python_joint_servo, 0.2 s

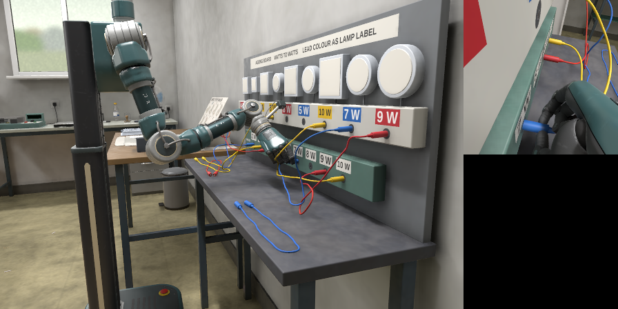R joints 12 13 -12 101 -29 -94 109, 551 -275 856, 48 -3 -87, -6 -100 0, 0, tips 14 36 106, 18 57 108, 7 44 66, -10 42 57, -22 41 52. Torso joints 751. Base. Camera 122 -1269 1085, 22 96 -18, 97 -23 -3
arm.servo_j([0.213, 0.223, -0.213, 1.758, -0.498, -1.636, 1.897])
arm.gripper.move(0.000)
arm.move_thumb(0.014, 0.036, 0.106)
arm.move_index(0.018, 0.057, 0.108)
arm.move_middle(0.007, 0.044, 0.066)
arm.move_ring(-0.010, 0.042, 0.057)
arm.move_little(-0.022, 0.041, 0.052)
torso.move(0.751)
base.move(0.000, 0.000, 0.000)

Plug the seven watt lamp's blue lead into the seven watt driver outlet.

arm.servo_j([0.217, 0.223, -0.214, 1.756, -0.496, -1.633, 1.894])
arm.gripper.move(0.010)
arm.move_thumb(0.018, 0.028, 0.108)
arm.move_index(0.017, 0.065, 0.108)
arm.move_middle(0.007, 0.043, 0.070)
arm.move_ring(-0.010, 0.041, 0.064)
arm.move_little(-0.021, 0.039, 0.059)
